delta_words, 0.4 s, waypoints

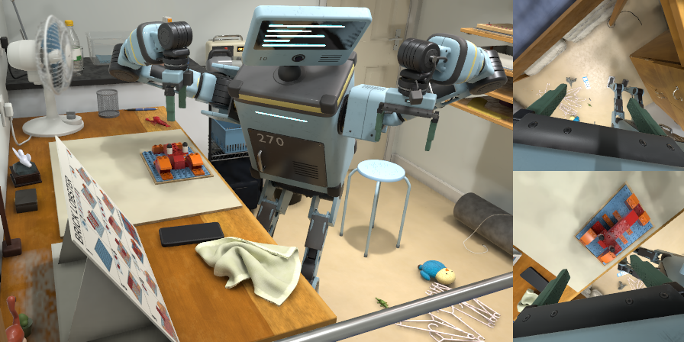R -207 435 1319, 0 100 0, 12 0 99, 110. L 378 418 1107, 0 100 0, -91 0 41, 110. Base. Camera 645, 2 42 91, 100 -5 0

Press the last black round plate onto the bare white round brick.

done
